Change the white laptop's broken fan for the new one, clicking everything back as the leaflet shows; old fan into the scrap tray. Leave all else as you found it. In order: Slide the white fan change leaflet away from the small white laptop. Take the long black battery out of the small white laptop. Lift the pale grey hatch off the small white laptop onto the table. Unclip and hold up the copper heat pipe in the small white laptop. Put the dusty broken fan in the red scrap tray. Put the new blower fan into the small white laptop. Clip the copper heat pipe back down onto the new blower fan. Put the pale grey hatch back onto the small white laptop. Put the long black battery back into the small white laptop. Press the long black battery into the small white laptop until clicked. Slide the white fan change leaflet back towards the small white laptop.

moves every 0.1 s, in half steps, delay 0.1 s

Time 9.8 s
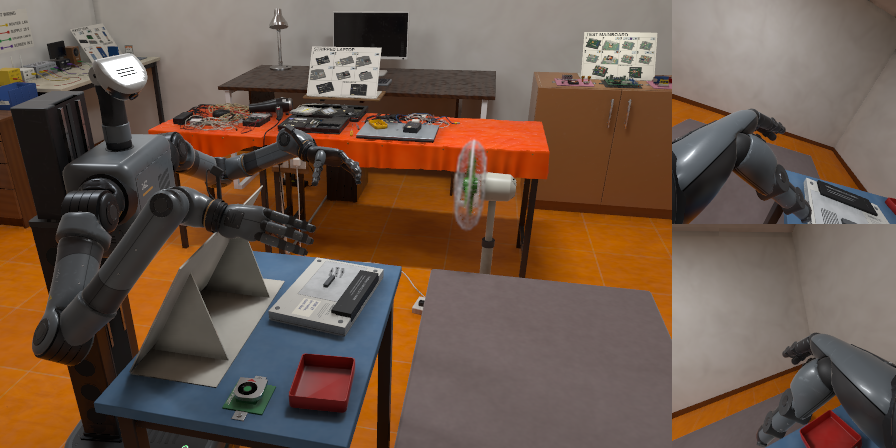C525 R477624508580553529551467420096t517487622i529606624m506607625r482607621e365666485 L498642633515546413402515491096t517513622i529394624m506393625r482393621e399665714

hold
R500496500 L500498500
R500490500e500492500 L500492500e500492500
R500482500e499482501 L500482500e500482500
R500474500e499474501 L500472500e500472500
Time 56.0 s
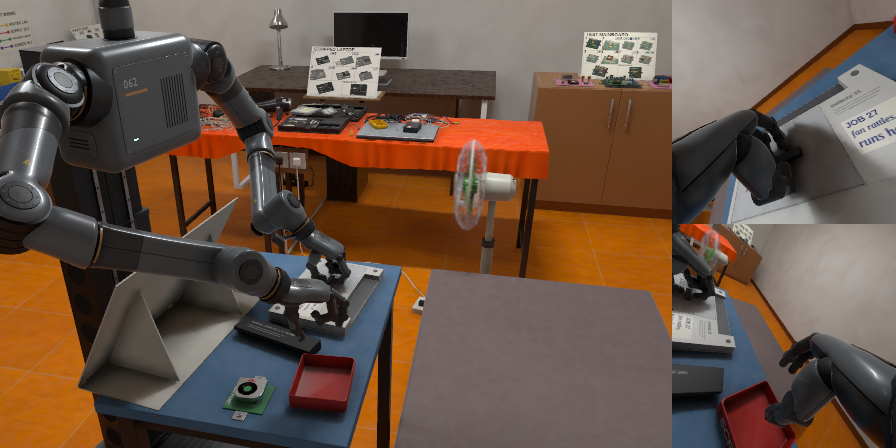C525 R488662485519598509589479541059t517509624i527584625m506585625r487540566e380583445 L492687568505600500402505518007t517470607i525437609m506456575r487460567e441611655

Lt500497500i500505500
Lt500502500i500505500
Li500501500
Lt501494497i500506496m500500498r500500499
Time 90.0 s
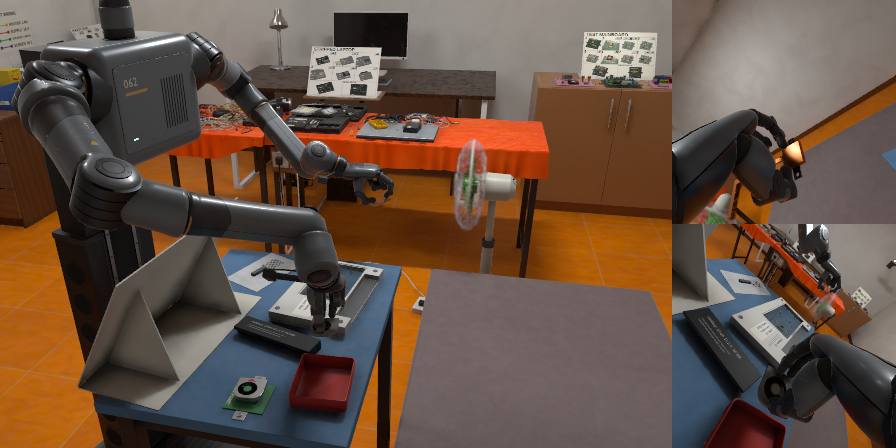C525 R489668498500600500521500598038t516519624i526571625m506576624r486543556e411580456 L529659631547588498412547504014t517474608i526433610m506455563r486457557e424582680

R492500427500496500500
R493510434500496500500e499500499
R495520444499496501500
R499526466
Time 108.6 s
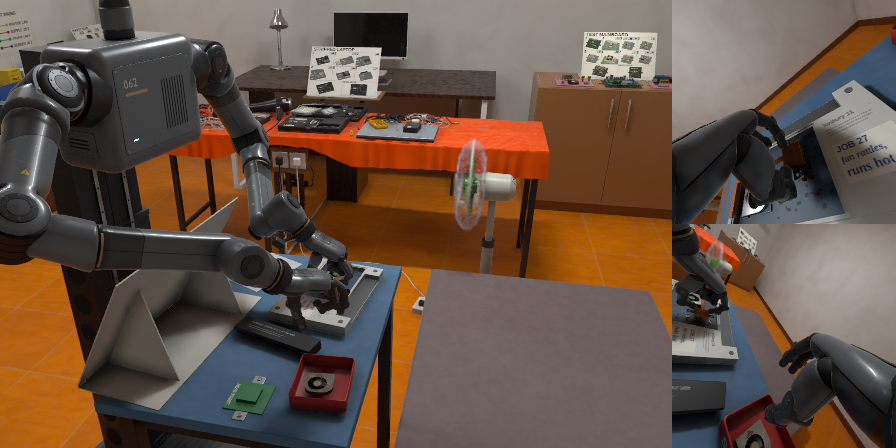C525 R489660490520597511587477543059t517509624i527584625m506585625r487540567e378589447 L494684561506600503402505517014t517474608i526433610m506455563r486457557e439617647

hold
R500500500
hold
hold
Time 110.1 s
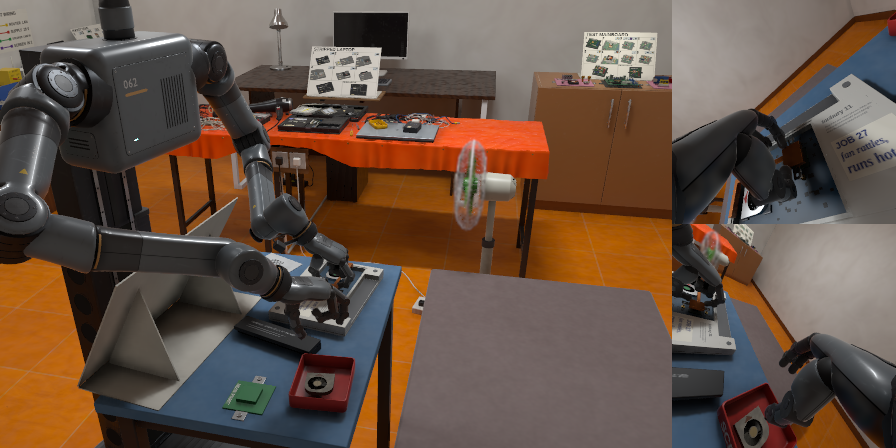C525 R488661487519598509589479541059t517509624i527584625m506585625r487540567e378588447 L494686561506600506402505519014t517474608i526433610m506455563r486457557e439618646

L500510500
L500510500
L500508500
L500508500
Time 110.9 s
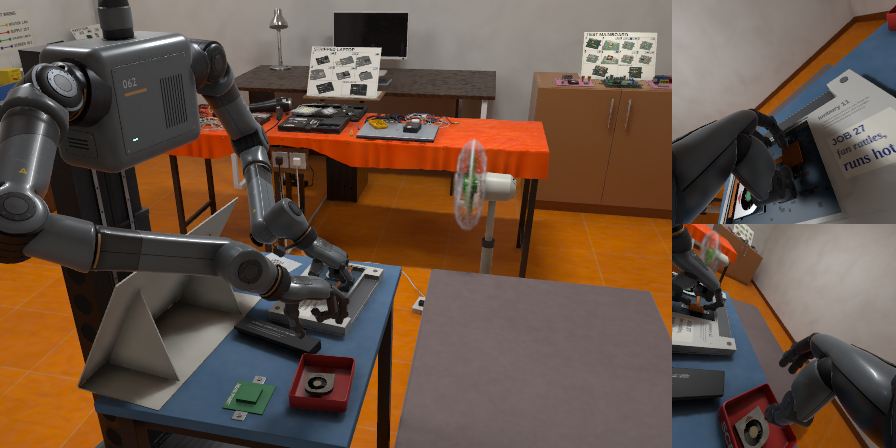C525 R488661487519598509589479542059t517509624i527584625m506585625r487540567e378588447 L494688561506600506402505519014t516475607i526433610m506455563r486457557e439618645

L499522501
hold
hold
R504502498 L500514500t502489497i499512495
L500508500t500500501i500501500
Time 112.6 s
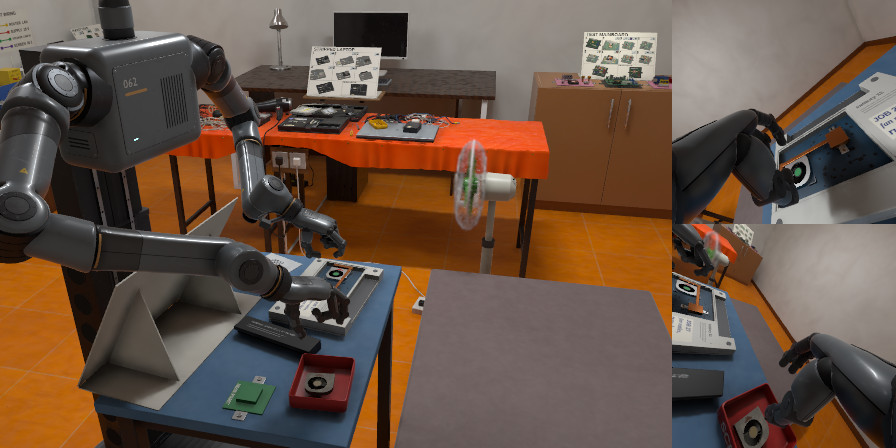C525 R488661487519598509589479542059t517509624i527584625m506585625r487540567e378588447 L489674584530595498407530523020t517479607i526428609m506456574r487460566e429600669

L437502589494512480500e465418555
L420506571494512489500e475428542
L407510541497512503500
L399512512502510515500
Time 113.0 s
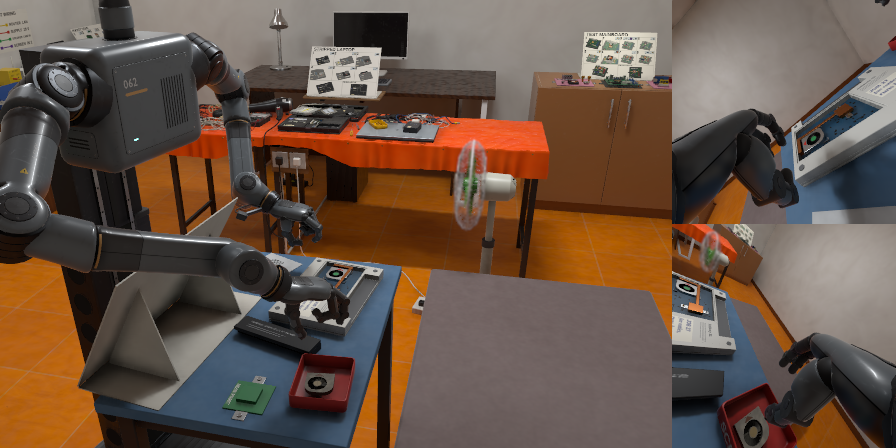C525 R488661487519598509589479542059t517509624i527584625m506585625r487540567e378588447 L476674598538592491412539528019t517479607i526429609m506457575r487460567e424587678

L398512489505508524500
L400514475507508528500
L411520472508508529500
L426528477508506529500
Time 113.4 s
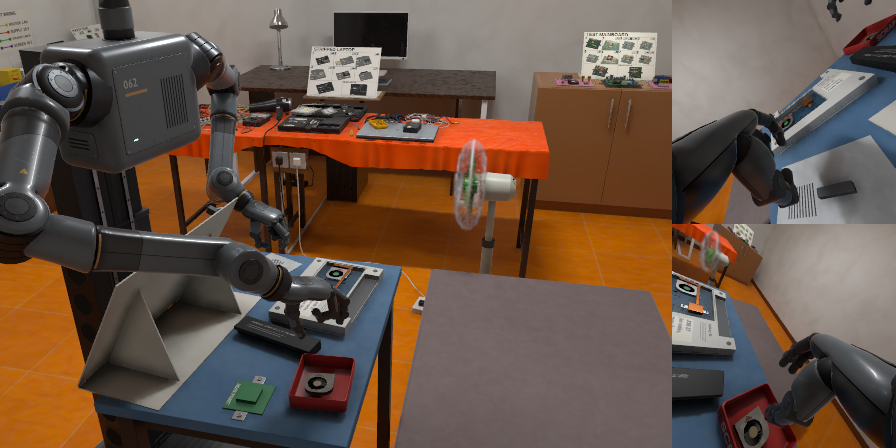C525 R488661487519598509589479542059t517509624i527584625m506585625r487540567e378588446 L451678595518598494409519536019t517479607i526429609m506457575r487460567e417584679

L456534486508504524500e497520492
L483532495506502517500
L497520500
L500508500502500504500
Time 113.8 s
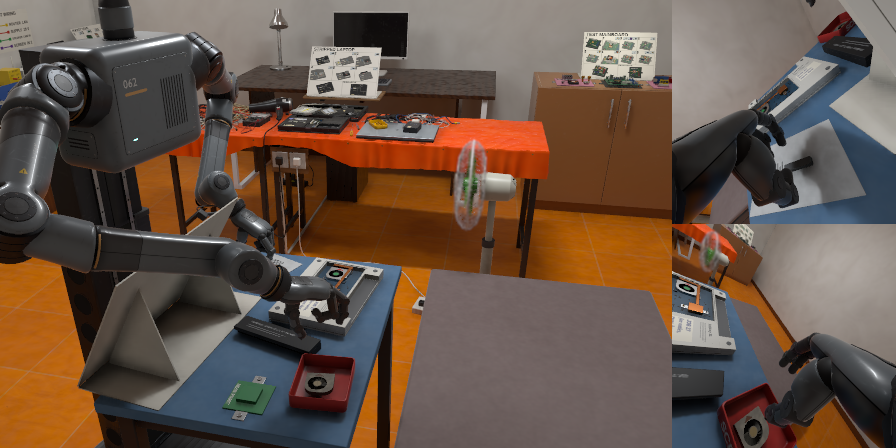C525 R488661487519598509589479541059t517509624i527584625m506585625r487540567e378588447 L445684593505600498408506538019t517479607i526429609m506457575r487460567e416588678

hold
hold
L504506498499506499500t500498500i500502500
L507516501499512499500t500495500i499505500
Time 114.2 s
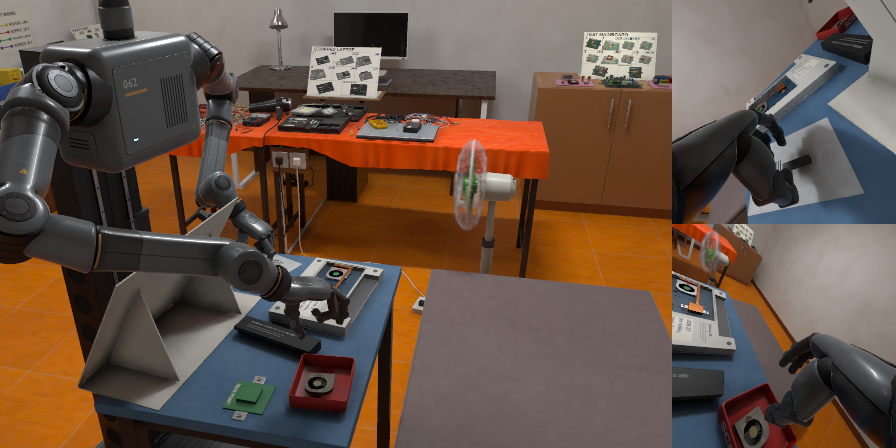C525 R488661487519598509589479541059t517509624i527584625m506585625r487540567e378588447 L445684593504600498408505539019t517479607i526429609m506457575r487460567e416588678

L507522501
L503524500i499505500
L499522499i499504500
L499518499t500499500
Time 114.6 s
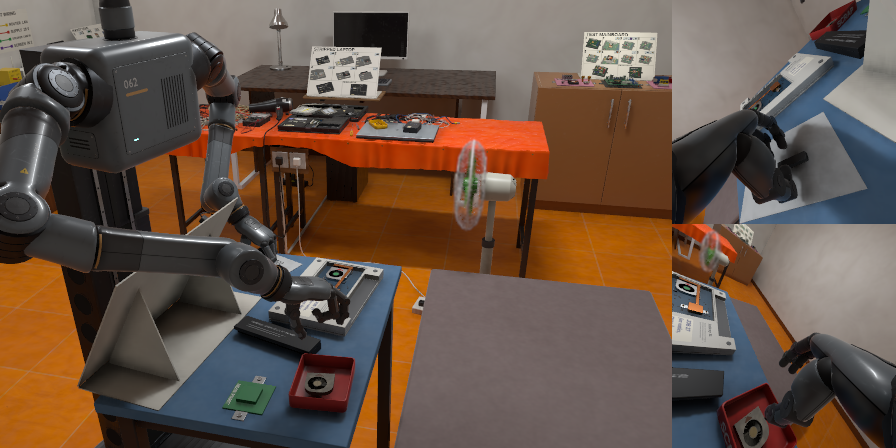C525 R488661487519598509589479542059t517509624i527584625m506585625r487540567e378588447 L446689593505600497410505543012t517474607i526435609m506457575r487460567e418590677

L500514500t500498500
L500512500
Lt501497499i500504499m500500499r500500499
Lt500499500i500500501m500499500r500500499
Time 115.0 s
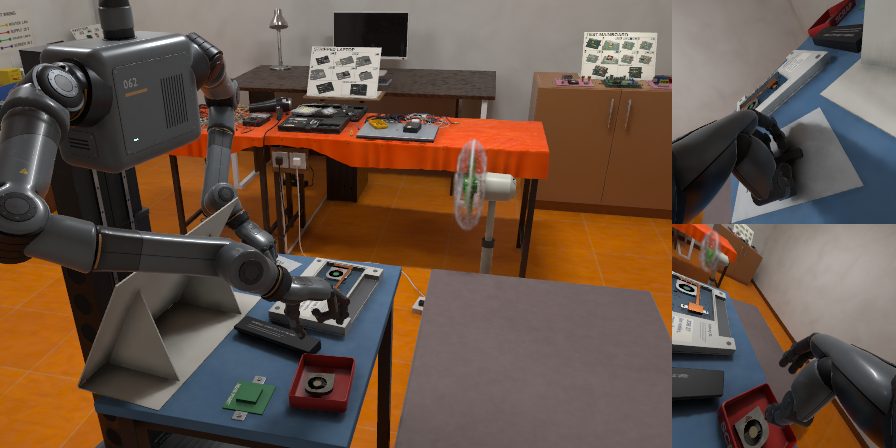C525 R488661487519598509589479542059t517509624i527584625m506585625r487540567e378588447 L446692593505600497410506543008t517472607i525438608m506456575r487460567e417592676

Lt500498499i500502499
Lt500499501i500498501m500500501r500500501
Lt500499501i500503500r500500501
Lt500496501i500504501
Li500505500
Lt500496500i500505500
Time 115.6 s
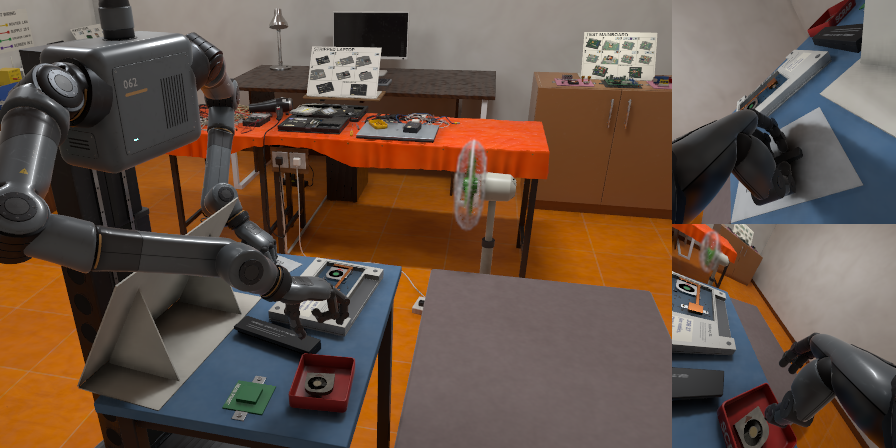C525 R488661487519598509589479542059t517509624i527584625m506585625r487540567e378588447 L446692593505600497410506543004t517469608i525440609m506456575r487460567e417592676

Lt500501500i500501500
Lt501493496i500507495m500500498r500500498
Lt502485492i499514490m500500497r500500497
Lt503479488i498518486
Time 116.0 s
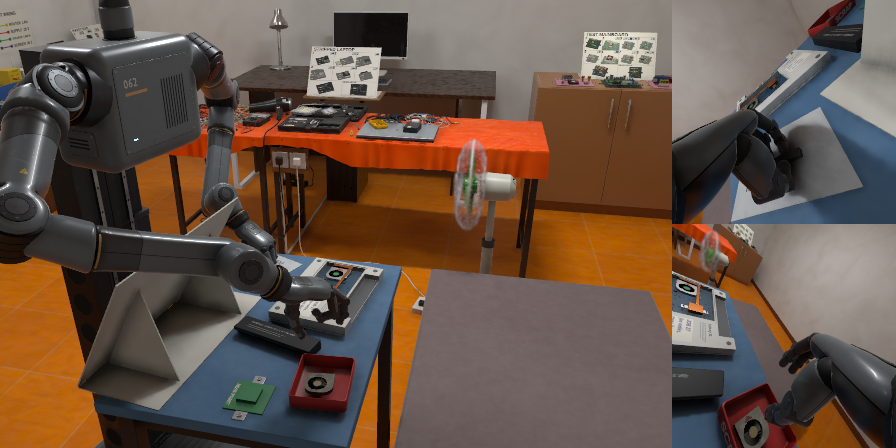C525 R488661487519598509589479542059t517509624i527584625m506585625r487540567e378588447 L446692593505600497410505543000t517467607i525444608m506456574r487460565e417592676

Li499518487m500500497r500500497
Lt504479489i499519487m500500497r500500497
Lm500500497r500500497
Lm500500497r500500497
Lm500500497r500500497
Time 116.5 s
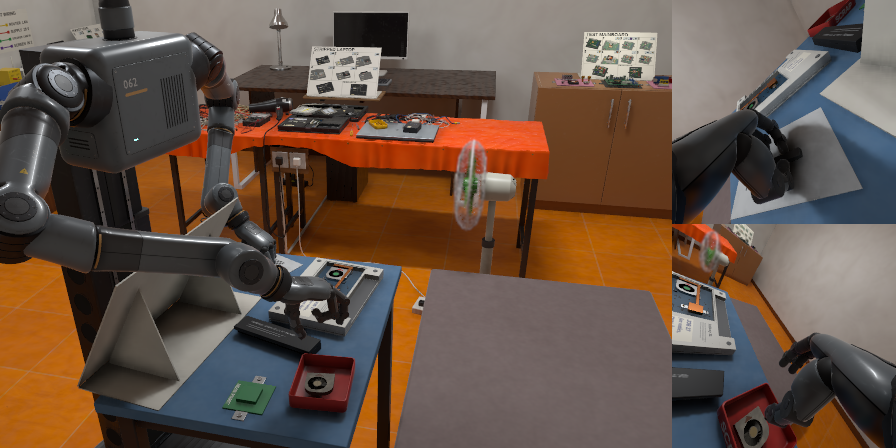C525 R488661487519598509589479542059t517509624i527584625m506585625r487540567e378588447 L446692593505600497410506543000t517466608i525444609m506456570r487460561e417592676

L500496500
L500476500m500500497r500499498
L503452500
L524434498500498500500e522462518
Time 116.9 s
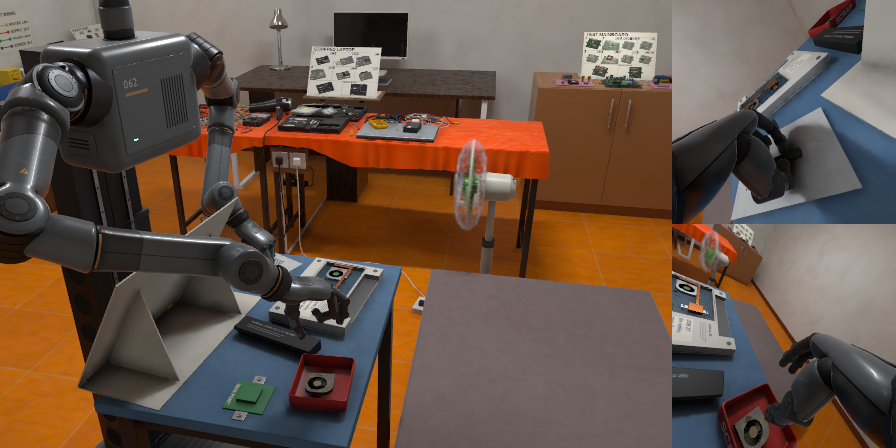C525 R488661487519598509589479542059t517509624i527584625m506585625r487540567e378588447 L446690593505600497410505543000t517466608i525443609m506456567r487459559e417591676

L546428494500494500500m500499498r500499499e532466513
L577452487500488500500e534492502
L600480481500484500500e536522487
L605492469500482500500e537544475
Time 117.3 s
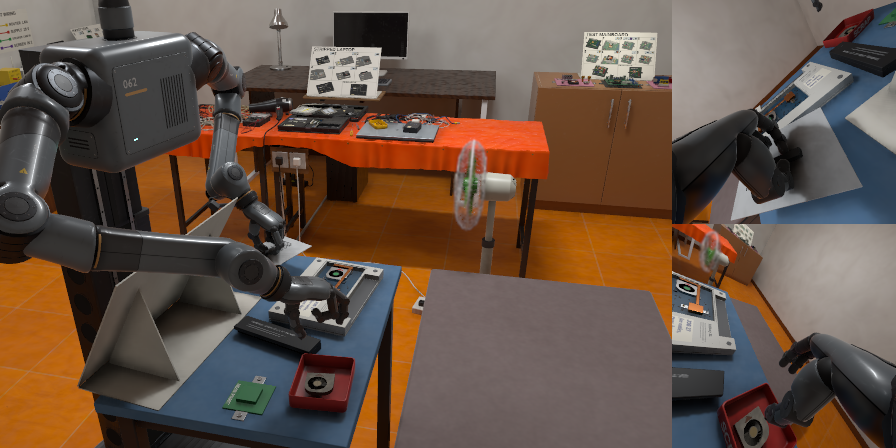C525 R488661487519598509589479542059t517509624i527584625m506585625r487540567e378588447 L456677591505600497408505538000t517466608i525443609m506455564r487458557e423585679

L602496461501482499500e536556465
L594496446501482499500e537568452
L584496433500482500500e539574441
L575504425499484499500e539576429
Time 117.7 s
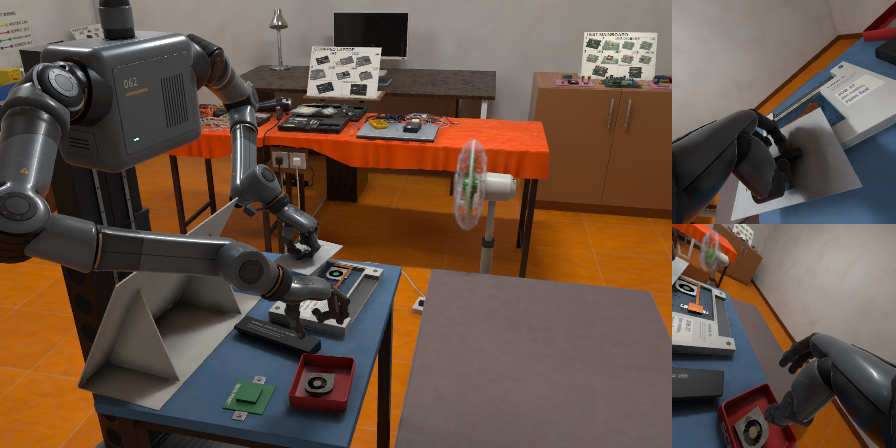C525 R488661487519598509589479542059t517509624i527584625m506585625r487540567e378588447 L480677581505600498403505524000t517466608i525443609m506455564r487458557e433601668

L564512428499486499500e533568427
L539526452500490500500e519546444
L516536480e506526467
L503526497e501512487
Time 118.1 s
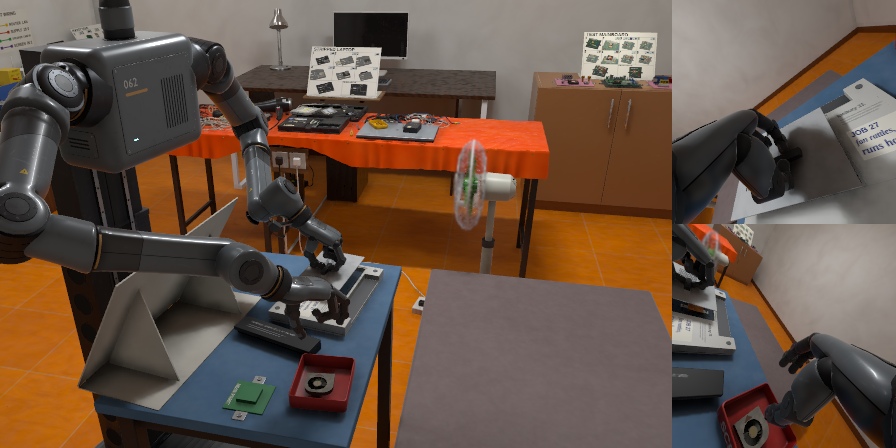C525 R488661486519598509589479541059t517509624i527584625m506585625r487540567e378588447 L491680568504600499401505516000t517466608i525443609m506455564r487458557e438610657

Le500502497
hold
hold
L500500500
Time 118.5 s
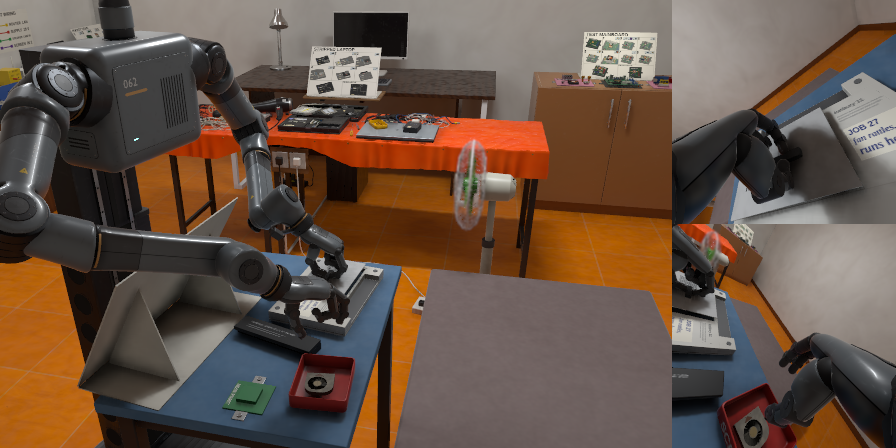C525 R488661487519598509589479542059t517509624i527584625m506585625r487540567e378588447 L492683568505600499401505516000t517466608i525443609m506455564r487458557e438612655

L501504499498500496500
L504508498497500494500
L504510498496500496500
L503508497497500497500
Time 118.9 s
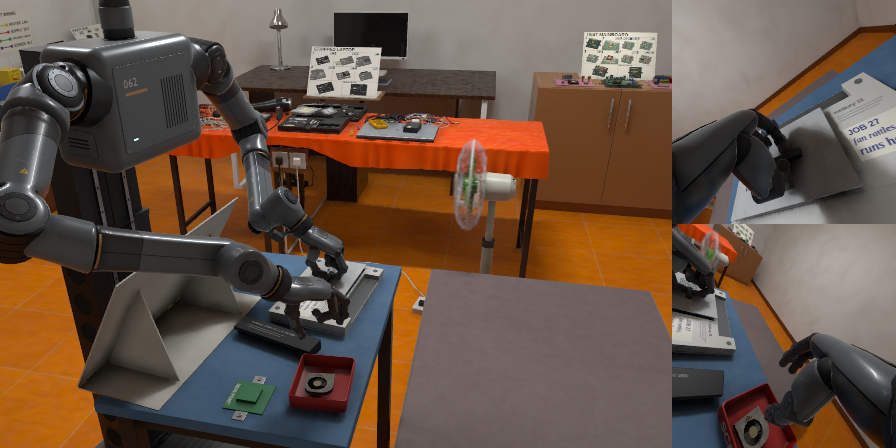C525 R488661487519598509589479541059t517509624i527584625m506585625r487540567e378588447 L492684567507600498401507516000t517466608i525443609m506455564r487458557e437612655

L499508499497500497500
L499506501
L499504504
L499502504
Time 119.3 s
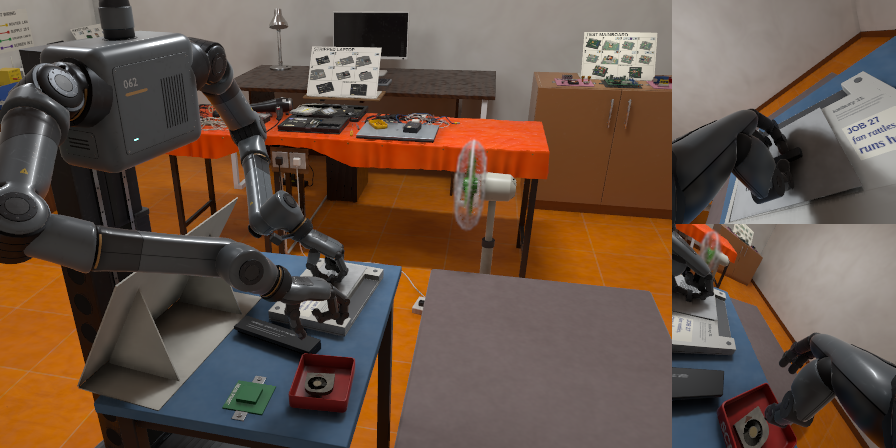C525 R488661487519598509589479542059t517509624i527584625m506585625r487540567e378588447 L492686567509600495402509515000t517466607i525444609m506455564r487458557e436613655

L497502506
L497504506501500501500
L499510504504500504500
L499512504504500504500
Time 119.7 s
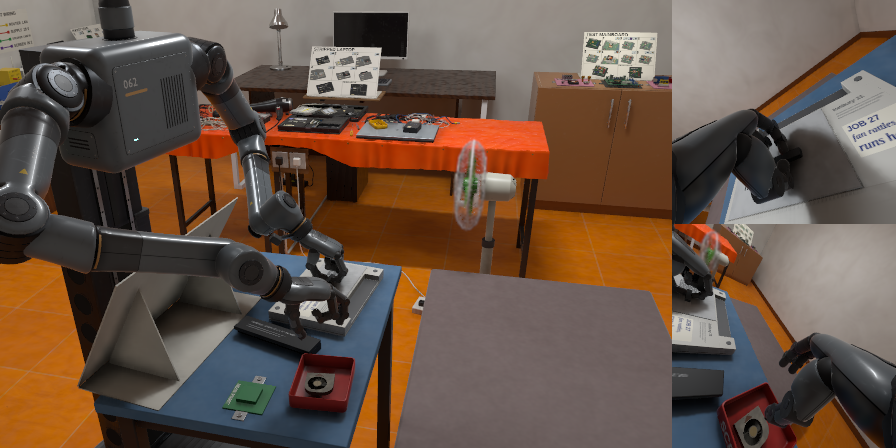C525 R488661486519598509589479541059t517509624i527584625m506585625r487540567e378588447 L492687568508600496402509516000t517466607i525443609m506455564r487458557e437612655

L499516504504500504500
L499522504
L499526504
L497528506
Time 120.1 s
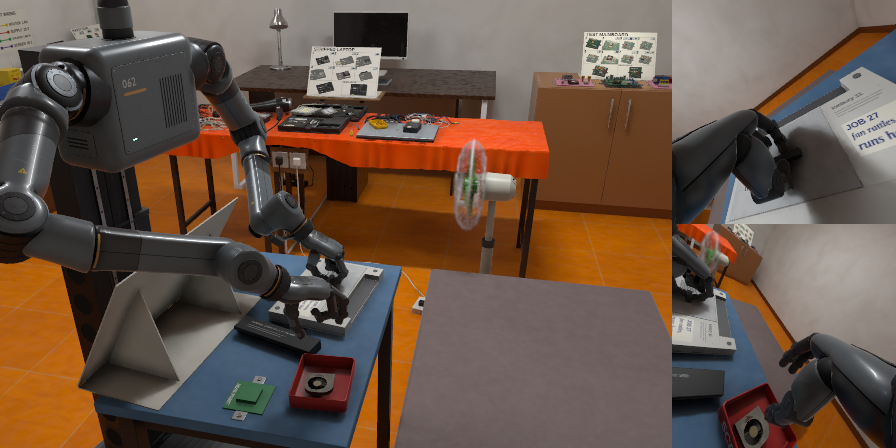C525 R488661487519598509589479542059t517509624i527584625m506585625r487540567e378588447 L492687568507600498402507516000t517466607i525443609m506455564r487458557e437613654

L497526506
L497526506
hold
hold
R493506513497492503500t500501500m500499500 L497518506t503486494i499514492
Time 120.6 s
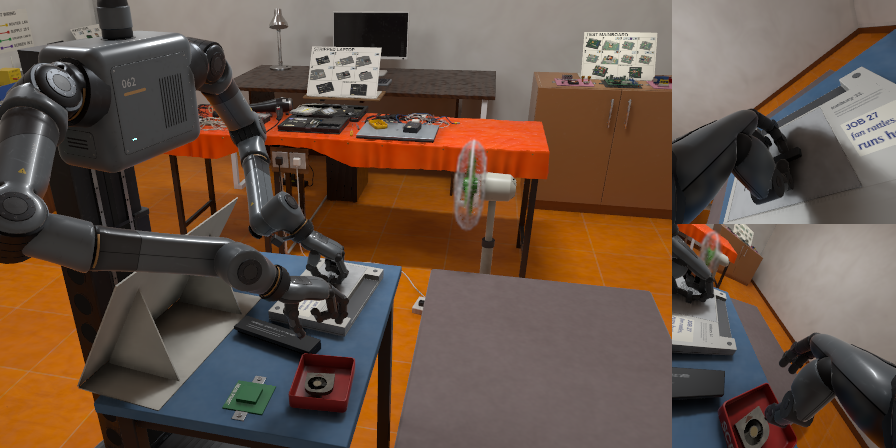C525 R488661487519598509589479542059t517509624i527584625m506585625r487540567e378588447 L492687567507600497402507516000t517466606i525443608m506455564r487458557e437613654

R481510529493484507500 L497510506t501497499i500504499
R473510541490476510500 L497504506t500501500i500499500
R466510551489472512500 L497500506t500502500
R461512554489470512500 L497498503t499503500i500498500
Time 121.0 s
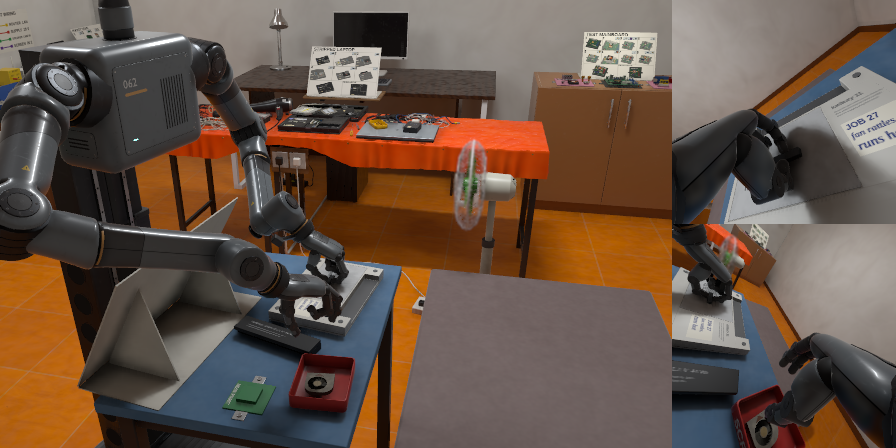C525 R484663492514599507584485552059t517509624i527584625m506584625r487540567e380586446 L492687568506600498401506516001t517466606i525443609m506455564r487458557e437613654

R459514555489470512500 L497494503t499503501i500498500
R461512554489470512500 L499478501t500507502i501492500m500501503r500501502e507492507
R461512554489470512500 L502458504501500499500t501510500i501486499m500501506r500501505e512486514
R459514555489470515500 L512444519501498496500t501508500i501488500m500502507r500502506e507474525
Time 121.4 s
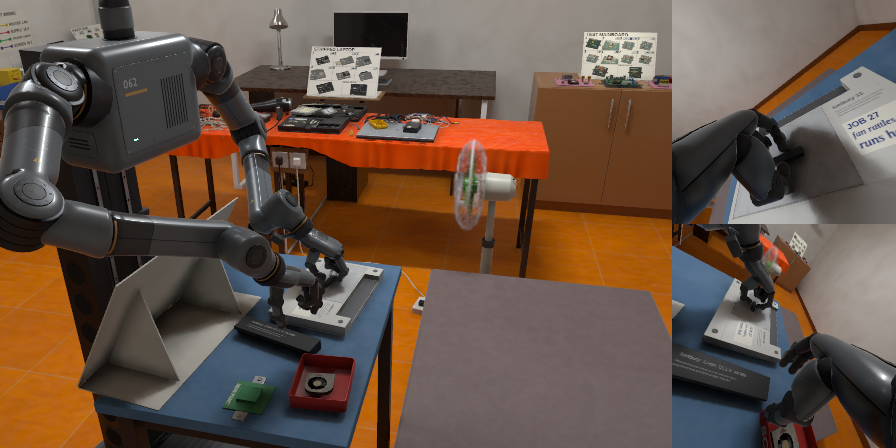C525 R475666504504600500571497570058t517509624i527584625m506584625r487540567e385583445 L492685568506600499401506516007t516470607i525439609m506455564r487458558e437612655

R461518554489470515500 L523440540500498492500i501494500m500500507r500501506
R465532549490472510500 L533454561500498489500i500500501m500500505r500501505
R470550541492478509500 L541470579500496486500i500501500r500500503
R482552525495488506500 L545476586498496485500i500501500m500500502e490442551
